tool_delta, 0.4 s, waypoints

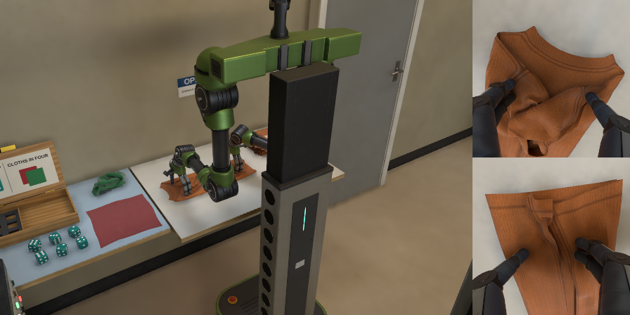R -26 1161 1821, 0 100 -2, 52 -1 -86, 71, tips 0 -44 145, 12 44 146, -12 43 147. L -290 1162 1642, 0 100 0, -69 0 73, 108, tips 0 63 145, 12 -62 147, -12 -63 146. Base. Camera 1981, -1 52 85, 100 1 0

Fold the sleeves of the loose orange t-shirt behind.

R500502503500500500530t500485499i500513500m500514499 L500503503501500500513t500506499i500493500m500494500 B500500500
